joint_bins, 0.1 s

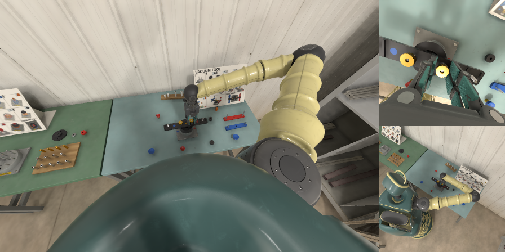R joints 97 71 60 131 76 71 -99, 516 -318 123, 0 0 -100, -32 -95 0, 32. Torso joints 824. Base. Head -33 57. Camera 110 -40 800, 46 -30 -84, -54 -84 0

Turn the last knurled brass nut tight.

128 128 128 128 128 128 128 0 128 128 128 128 128 128
